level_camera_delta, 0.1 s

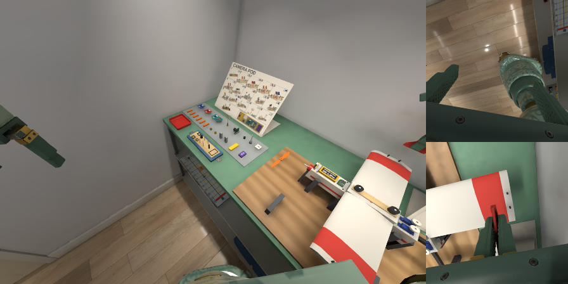R 664 339 309, 0 100 1, 78 -1 62, 6. L -379 235 165, 0 100 0, 99 0 14, 110. Base. Head -8 46. Camera 565, 0 72 69, 100 0 0

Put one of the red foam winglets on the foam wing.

R500511499500500500498 L500500500
